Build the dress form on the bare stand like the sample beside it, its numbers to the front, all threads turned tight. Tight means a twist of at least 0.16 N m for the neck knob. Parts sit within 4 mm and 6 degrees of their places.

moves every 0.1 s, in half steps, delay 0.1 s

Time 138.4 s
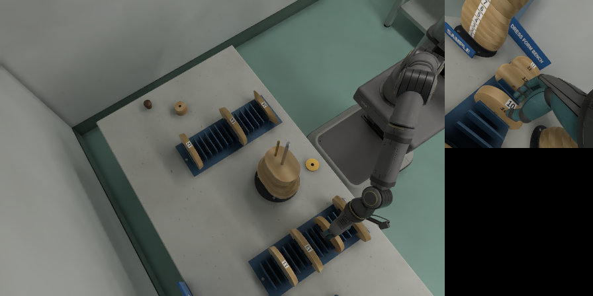C569 R575795288500600500416500446026t513520605i518558605m504558605e616707369

hold
hold
hold
hold
R500500502t500506500i500496500m500496500
R500502502
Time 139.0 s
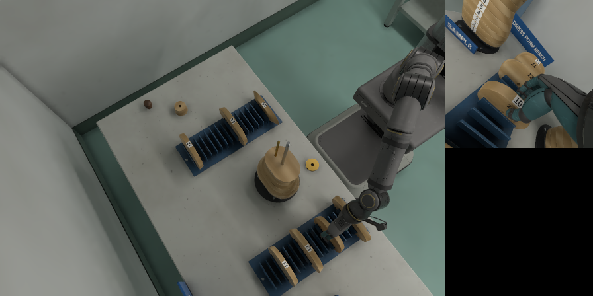C569 R575799288500600500415500447026t513520605i518558605m504558605e616709367

Rt500506500i500496500m500496500
Rt500505500i500496500m500496500
Rt500501500i500496500m500496500
Ri500501500m500498500
Rt500508498i500497499m500499499
Rt501515495i500493497m500497498
R500498502t502519493i499489496m500495498
R500490500
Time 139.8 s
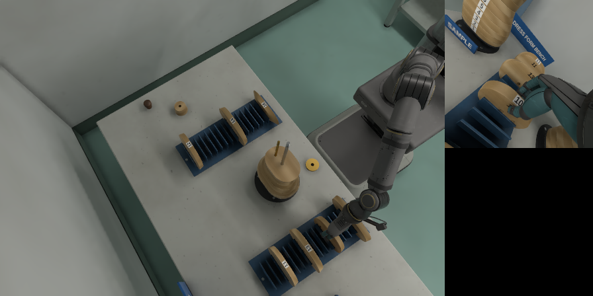C569 R575799288500600500415500447014t513527605i518553605m504554605e616710367

R500462500i499489496m500494498
R500430500t502516494
R498398502
R500382502e513458536
R497372504e517458537
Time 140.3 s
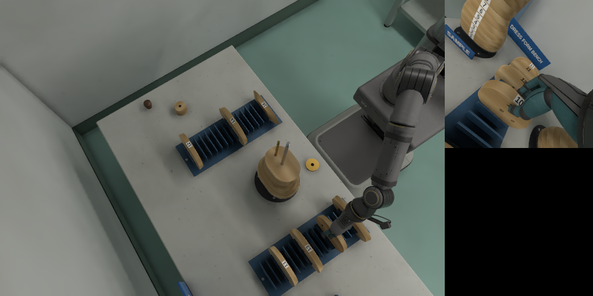C569 R575789288500600500415500447013t513528604i517553605m503554605e616705371

R499374504497500504500
R498388512492500515500
R501406518484500526500
R501428524479500533500
R502442527477500535500
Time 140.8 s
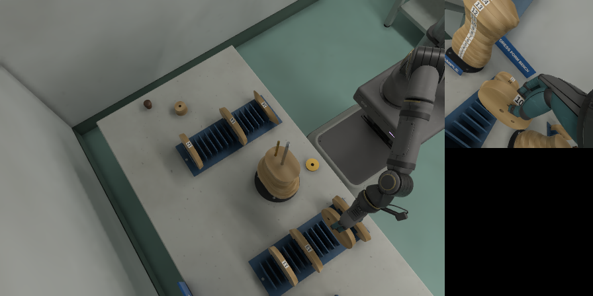C569 R575763289492600495416491447013t513528604i517553605m503554605e622695379

R500452526477500537500
R500452526477500537500
R500454526477500535500
R500454526477500535500
R498454526477500537500
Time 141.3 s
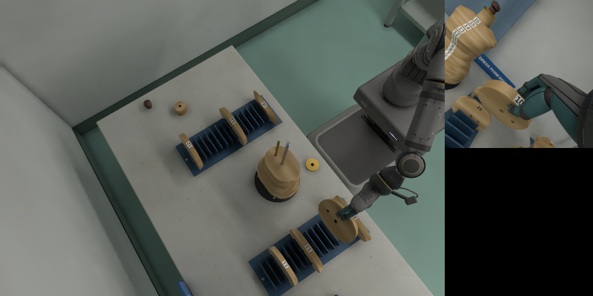C569 R574750294464591477423458452013t513528604i517553605m503554605e633687388

R498454526477500537500
R494454529477500537500
R491454533477500537500
R487454536477500537500
R482454540477500537500
